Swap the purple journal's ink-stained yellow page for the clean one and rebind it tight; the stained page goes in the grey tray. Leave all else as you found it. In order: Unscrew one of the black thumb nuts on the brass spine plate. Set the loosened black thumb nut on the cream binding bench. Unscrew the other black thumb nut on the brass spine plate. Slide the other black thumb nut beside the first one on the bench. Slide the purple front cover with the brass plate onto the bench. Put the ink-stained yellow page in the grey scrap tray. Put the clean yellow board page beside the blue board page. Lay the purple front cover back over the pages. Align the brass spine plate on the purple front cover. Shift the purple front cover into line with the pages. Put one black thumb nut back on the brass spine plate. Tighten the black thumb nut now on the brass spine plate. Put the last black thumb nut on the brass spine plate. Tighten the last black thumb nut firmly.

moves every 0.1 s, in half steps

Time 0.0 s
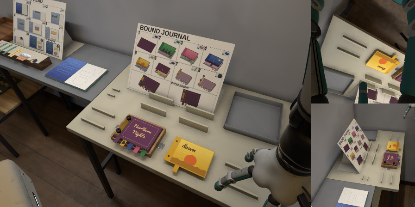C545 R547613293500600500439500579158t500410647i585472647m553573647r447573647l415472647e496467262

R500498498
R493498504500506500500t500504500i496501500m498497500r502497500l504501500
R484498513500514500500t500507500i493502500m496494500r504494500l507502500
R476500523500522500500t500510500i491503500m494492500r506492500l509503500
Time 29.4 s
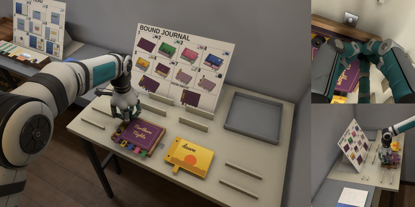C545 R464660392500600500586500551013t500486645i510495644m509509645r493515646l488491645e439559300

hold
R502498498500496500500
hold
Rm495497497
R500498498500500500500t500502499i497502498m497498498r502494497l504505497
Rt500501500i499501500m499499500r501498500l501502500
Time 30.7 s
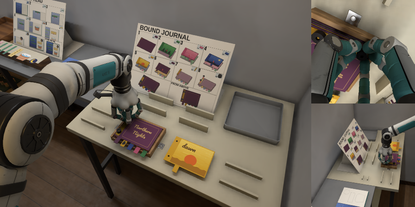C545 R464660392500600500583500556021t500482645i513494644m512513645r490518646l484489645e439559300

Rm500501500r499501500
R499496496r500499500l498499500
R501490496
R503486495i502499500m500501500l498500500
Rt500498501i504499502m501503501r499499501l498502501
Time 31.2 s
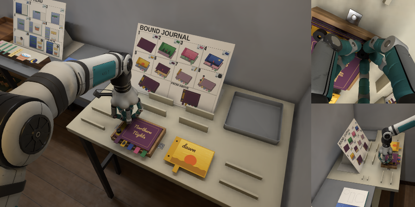C545 R464659391499600500583500556022t500482645i514494644m512513645r490518646l482489645e439559300

R500494498t500497501i505499502r498500501l498503501
Rt500497501i505500502m501503501l498503501
hold
Rr499500500l499502500
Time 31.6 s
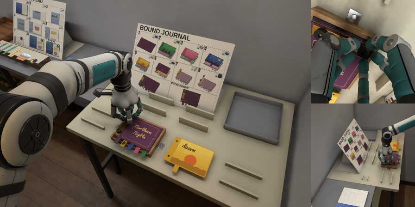C545 R464658392499600500583500556027t500479646i520494646m513517646r488518647l480492646e439559299

Rm500501500
R500496498500508498500
R500498498500546498500
R499500496500584500500
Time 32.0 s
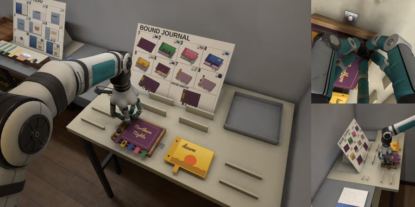C545 R464658392500600500594500535027t500479646i520494646m513517646r487518646l479493646e439559300

R499500496502600500500
R502498498502602500500
R500498498500604500500
R500500498500604500500
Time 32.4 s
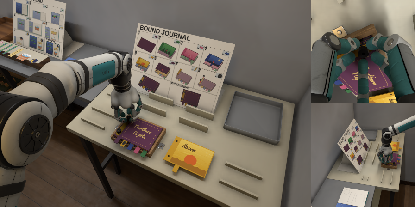C545 R464659392500600500592500460027t500479646i520494646m513517646r487518646l479493646e439559300

R500500498500604500500t500502500i498500500m499499500r501498500l502500500
R499500496502604500500t500505500i496501500m497496500r503496500l505501500
R499500496502604500500i495501500m495493500l508503500
R499500496500604500500t500504500i495502500m497496500r503496500l504502500
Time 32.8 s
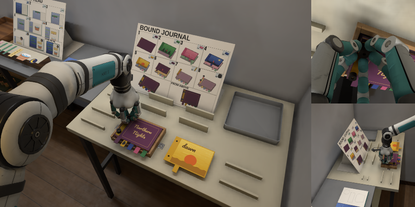C545 R464659391500600500537500407019t500483646i517494647m510514647r490515647l484495647e439559299

R500500498500602500500t500504500i495502500r503496500l505502500
R500502498500576500500t500504500i496502500m500501499r503496500
R498500498500536500500t500501499i497501498m497497498r502497498l503501498
R499500496500484500500t500503497i493502495m493493495r504494495l507502495
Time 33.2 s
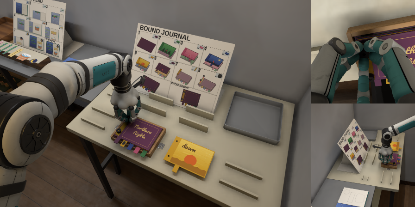C545 R464660392500600500495500400015t500486646i514495647m511513647r492513647l486496646e439559300

R499500496500432500500t500504497i491503494m492491495r504492494l508502495
R500498498500404500500
R500496498500396500500i492503496m495493496r505494496l507504496
R500496498500396500500i492502496r505495496l507505496
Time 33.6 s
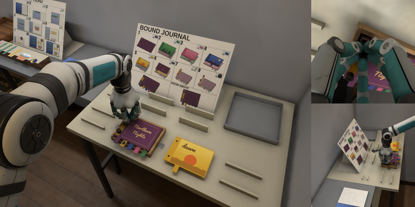C545 R464660391500600500560500420013t500486645i514496646m509512646r491512646l487495646e439559300

R500498498500396500500
R500498498500396502500
R500498498500396502500
R500498498500396500500
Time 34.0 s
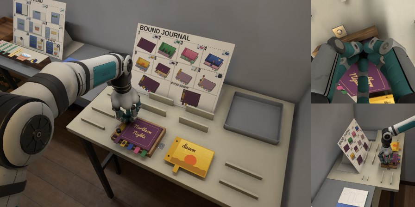C545 R464660391500600500599500486013t500486645i513495646m509511646r491512646l486495646e439559300

R500496498502396500500
R500498498500396500500
R500498498500396500500
R500498498500396500500
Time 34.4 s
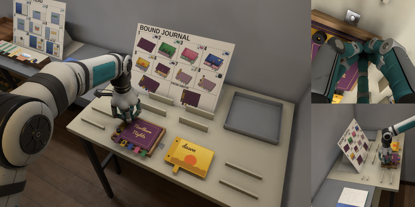C545 R464660392500600500580500559013t500486645i513495646m509511646r491512646l486495646e439559300

R500498498500396500500
R500498498500396500500
R500498498500396500500
R500498498500396500500
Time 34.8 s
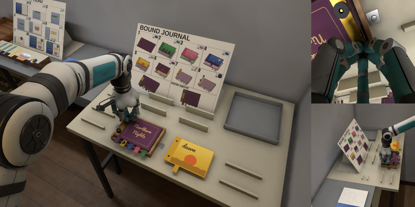C545 R464660392500600500515500599013t500486645i513495646m509511646r491512646l486495646e439559300

R500498498500396500500i493501496m495492495r505495497l508506495
R499498496500396500500
R499498496500396500500
R500498498500396500500
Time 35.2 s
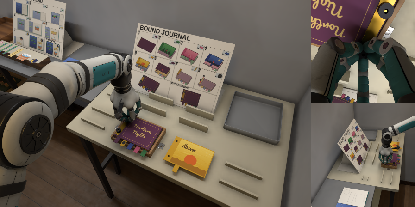C545 R464660392500600500441500581013t500486645i513495646m510511646r491512646l486496646e439559300

R500498498500396500500
R499498496500396500500
R499498496500396500500
R499498496500396500500
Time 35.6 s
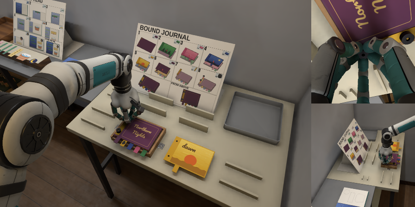C545 R464660392500600500401500516013t500486645i513495646m510511646r492512646l486496646e439559300

R500498498500396500500
R500498498502396500500
R499498496502396500500
R499498496500396500500
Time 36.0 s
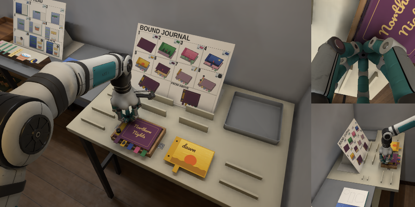C545 R464660392500600500418500442013t500486645i513495646m510511646r492512646l486496646e439559300

R500498498500396500500
R500498498500426500500
Rr504495497l508504496
R500498498500494500500i494502497m494494496r503496497l507503496
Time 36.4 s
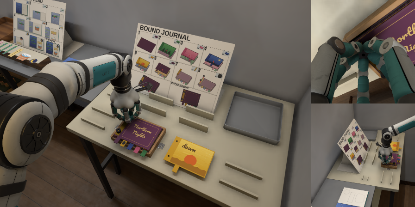C545 R464660392500600500449500414013t500486645i514495646m510511646r492512646l486496646e439559300

Rt500502499i496501498m495495497r502497498l505503497
hold
Rm496495497l505503497
Rt500501499i498500499m498498498r501499499l502501498
R499496496t500500499i500500499m500500499r501500500l501500500
R499496496502530500500t500499500i501500500m500501500r500501500l499500500
R500496498502572500500m500501500r499501500
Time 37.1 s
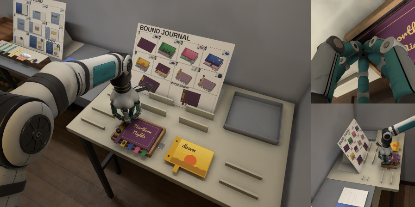C545 R464660392500600500443500418016t500485645i515494646m511512646r491513646l485495646e439559300

R502496498500596500500t500499500i501500500m500501500l499500500
R500498498500602500500t500498500i502499500m501502500r498501500l498499500
R500498498500604500500t500496500i504499500m502503500r497503500l496498500
R499498496500604500500r498503500
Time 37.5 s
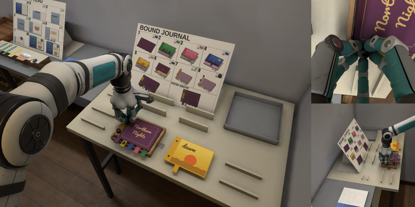C545 R464660392500600500402500479020t500482646i517494646m512514646r489515646l483495646e439559300

R499498496500604500500t500497500i503499500m502503500l496499500
R500496498500604500500i502500500m501502500r499501500
R500496498500604500500t500498500m500502500r499501500
R500498498500604500500t500499501i501500500
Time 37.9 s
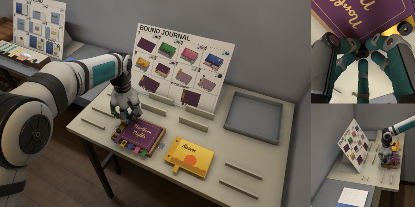C545 R464660392500600500416500554026t500479646i520493646m513517646r488517646l480494646e439559300

R500498498500604500500t500499501
R500498498500604500500i501500501
R499498496500604500500
R499498496500604500500
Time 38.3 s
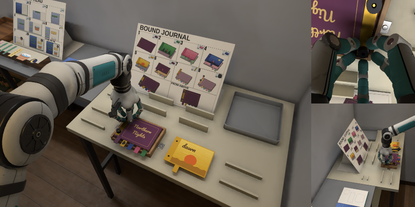C545 R464660392500600500478500598027t500478646i521493647m513517646r487518646l480494646e439559300

R500496498502604500500
R500498498502604500500
R499498496500604500500
R502498498500604502500
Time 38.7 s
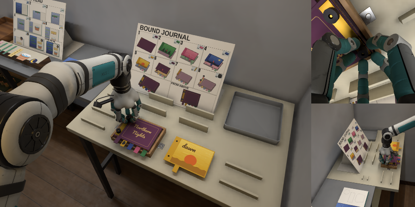C545 R464660391500600500553500585027t500478646i521493647m513517646r487518646l480494646e439559300

R502496498500604500500
R499496496500604500500
R497498496502602500500
R500498498502604500500
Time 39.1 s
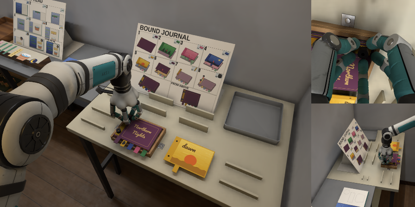C545 R464660391500600500597500523027t500478646i521493647m513517646r487518646l480494646e439559300

R500498498500604500500
R500498498500604500500
R500498498500604500500
R499496496500604500500t500503500i496501499m498498500r501498500l502501500
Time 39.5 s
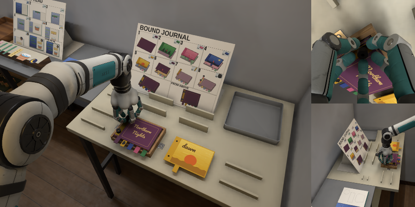C545 R464660392500600500585500448027t500478646i521493647m513517646r487518646l480494646e439559300

R501496496502604500500t500505500i495502499m496495500r503495500l505502500
R502498498502604500500t500505500i495502500m497496500r505493500l508503500
R500498498500604500500t500505500i496501500m497496500r503496500l504501500
R500500498500600500500t500505500i496501500m497496500r503496500l502500500
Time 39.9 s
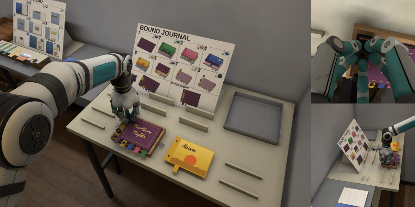C545 R464660392500600500524500403016t500484647i516495647m510513647r491513647l484496647e439559300

R500498498500568500500t500501499i498500499m499499499r501498499l502500499
Rt500503497i495502496m496495496r504494496l507502496
R500500498500472500500t500505497i494503496m495494495r504492495l508502496
R500498498502426500500t500504498i496502497m497496497r502494496l505502497
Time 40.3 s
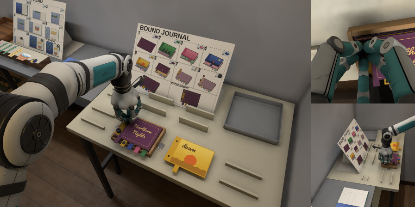C545 R464660392500600500503500400014t500485646i514495645m508512646r492512646l486495646e439559300

R500496498502402500500r503495497
R499496496500396500500t500504498i494501498m497494497r504494497l505504497
R500496498500396500500t500505497i493501497m497493496r505493496l507504496
R500496498500396500500
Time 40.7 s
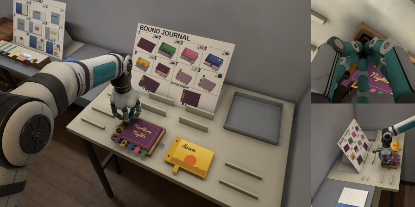C545 R464660392500600500571500429013t500485646i514496646m508512646r492511646l486495646e439559300

R500498498500396500500l507504496
R499498496500396500500
R499496496500396500500l506505496
R500496498500396500500
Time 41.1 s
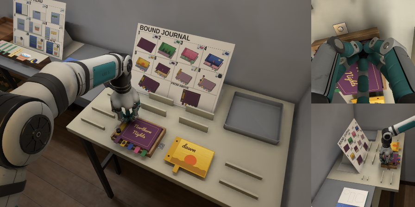C545 R464660391500600500600500499013t500485646i514496646m508512646r492511646l487495646e439559300

R500498498500396500500
R500498498500396500500
R500496498500396500500
R500496498500396500500
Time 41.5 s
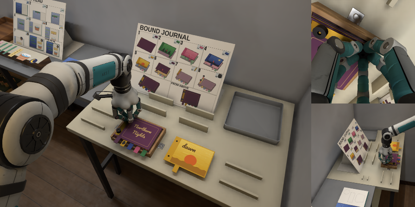C545 R464660392500600500572500570013t500485646i514495646m509512646r492511646l486495646e439559300

R499498496500396500500
R499498496500396500500
R499498496500396500500
R500498498500396500500
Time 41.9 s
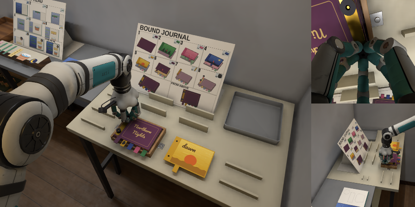C545 R464660392500600500502500600013t500485646i514495646m509512646r492511646l486496646e439559300

R500496498500396500500
R500498498500396500500
R500498498500396500500
R499496496500396500500
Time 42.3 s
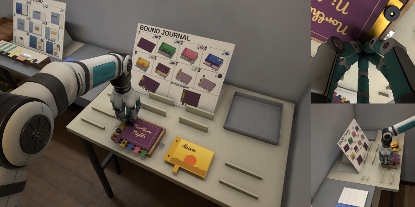C545 R464660392500600500431500572013t500485646i514495646m509512646r492511646l487496645e439559300

R499498496500396500500
R502498498500396500500
R502498498500396500500
R500498498502396500500
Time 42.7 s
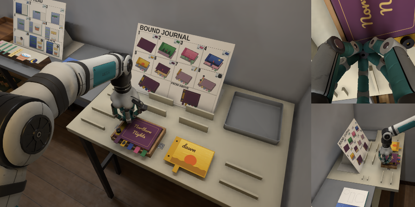C545 R464660392500600500400500503013t500485646i514495646m509512646r492511646l486496645e439559300

R499498496502396500500
R499498496500396500500
R500498498500396500500
R500498498500400500500
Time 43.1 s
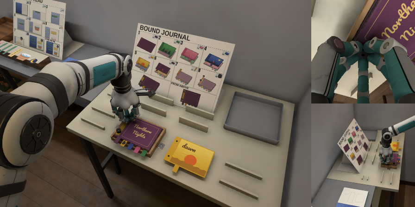C545 R464660392500600500427500432013t500485646i514495646m509512646r492511646l486496645e439559300

R500498498500434500500
Rm498493496r504492494l505505497
R500498498502496500500t500504498i494501497m498494497r504493496l504504498
Rt500503499i496500498m499495498r503494497l503504499
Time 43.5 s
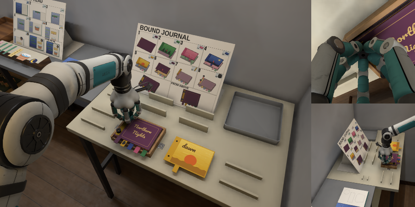C545 R464660392500600500450500413013t500485646i514495646m509512646r492512646l486496646e439559300

Ri495500498r503494497
Ri497500498m499496498r502495497l503503498
Rt500501499i499500499m499498499r501498499l501501499
R500496498500504500500t500500499i500501500m499500500r499500500l500500499
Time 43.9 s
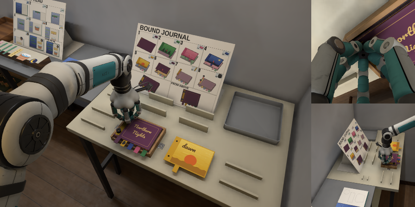C545 R464660392500600500450500414014t500485646i514495646m510512646r492512646l486496646e439559300

R500496498500538500500t500499500i501500500m500501500l499500500
R500496498500578500500t500499500r499501500l499500500
R499496496500598500500t500499500i501500500m501501500l499499500
R499498496500604500500t500497500i502500500m502502500r498502500l497499500
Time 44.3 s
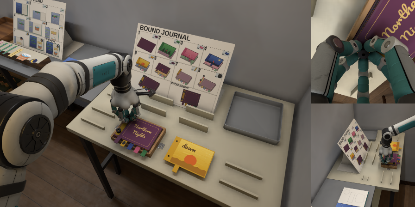C545 R464660392500600500416500446017t500483646i516494646m510513646r491513646l485496646e439559300

R500498498500604500500t500497500i503499500m502503500r498503500l496498500
R500498498500604500500t500497500
R500496498500604500500t500498500i503499500m501502500r498503500l497499500
R499496496500604500500t500498500m501502500r498502500
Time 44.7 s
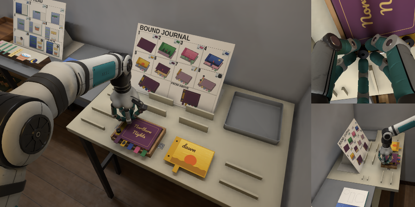C545 R464660392500600500402500522024t500480646i519494646m512516646r489516646l481494646e439559300

R501498496500604500500
R502498498500604500500t500499501i501500501l499499501
R500498498500604500500
R500498498500604500500t500502500i498501500m499498500r502498500l502500500
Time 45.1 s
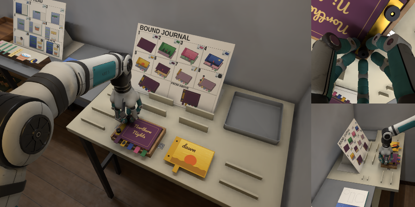C545 R464660392500600500446500584027t500478647i520493647m513517646r487517646l479493647e439559300

R499498496500604500500t500505500i495502500m497495500r503496500l505502500
R499498496500604500500t500505500i495502500m495493500
R500498498502604500500t500505500i495501500m497497500r503496500l505502500
R500498498502600500500t500505500i495502500m497496500r503496500l505502500
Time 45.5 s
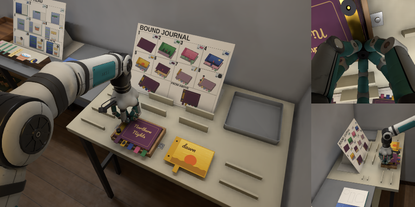C545 R464660392500600500521500598016t500484647i516495647m509512647r490514647l484495647e439559300

R500498498500568500500t500503500i498501500m499500500r502498500l503501500
Rt500503498i495502497m496495497r502496497l505501497
R500498498500472500500t500506496i491503494m493492494r505493495l510502494
R500498498500426500500r504493495l509502494
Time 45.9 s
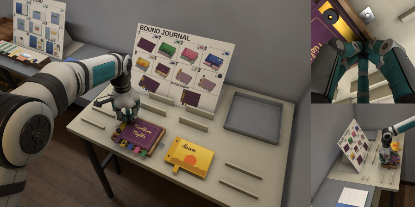C545 R464660392500600500541500591013t500485646i514496647m509511646r491512646l486495647e439559300

R499496496500402500500t500505497r505494496
R499494496500396500500i492501495r505495496l508504495
R500494498500396500500i492501496
R500496498500396500500
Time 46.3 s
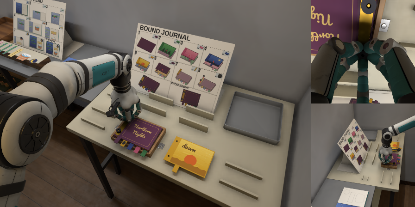C545 R464659392500600500467500595013t500486646i513496646m508511646r491511646l486495646e439559300

R500498498500396500500
R499498496500396500500
R501498496500396500500
R502496498500396500500
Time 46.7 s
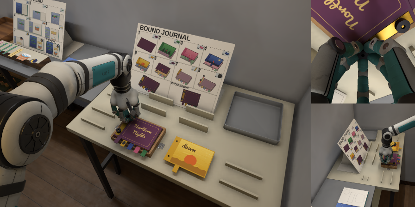C545 R464660391500600500410500544013t500486646i514496646m509511646r491511646l486495646e439559300

R500496498500396500500
R500498498500396500500
R500498498500396500500
R499496496500396500500
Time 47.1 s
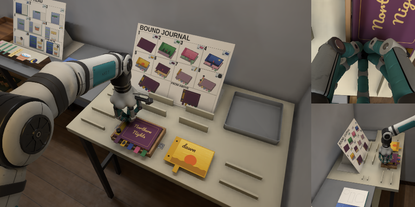C545 R464660392500600500405500468013t500486646i514496646m509511646r491512646l486496646e439559300

R499494496500396500500i492500496r505496496
R500494498502398500500
R500492498502428500500
R499488496500468500500
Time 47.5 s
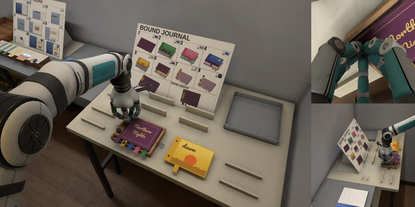C545 R464659392500600500447500415013t500486646i513495646m509511646r492512645l486496646e439559299

R500488498
R500492498
hold
hold
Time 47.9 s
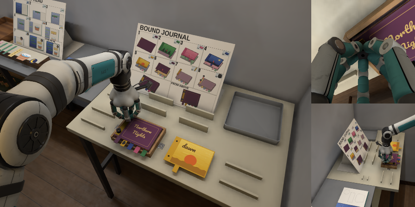C545 R464658391500600500450500413013t500486646i513495646m509511646r492512645l486496646e439558299

R496496503500510500500
R493494507500522500500
R486494513500538500500m493494495r504496498l509502495
R482492520500552500500
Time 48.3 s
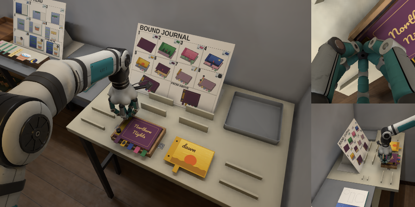C545 R462657394500600500433500426013t500486646i513495646m509511646r492512646l486495646e438560300

R473492530500570500500
R469494537502584500500
R465498540502592500500
R465500540502594500500
